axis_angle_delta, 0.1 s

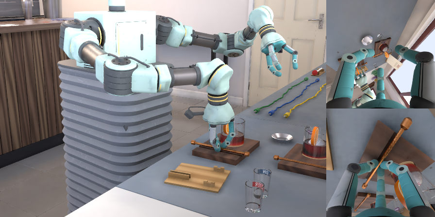R 549 -57 796, -3 17 -98, -14 97 18, 3, tips 0 -14 147, 6 4 146, -6 4 146. L 562 327 989, 58 -28 -77, 68 68 27, 60, tips 0 44 146, 21 -12 147, -38 -23 147. Base. Camera 1202 -1074 1249, -63 72 -27, 75 66 0

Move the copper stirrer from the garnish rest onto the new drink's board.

right position: 0.0 -0.1 0.4; gripper: 4.2; thumb: 0.0 -2.2 0.0; index: 2.5 1.4 0.1; middle: -2.5 1.4 0.1
left position: 0.0 0.0 0.0; gripper: 6.0; thumb: 0.0 0.1 0.0; index: 0.0 0.0 0.0; middle: 0.0 0.0 0.0
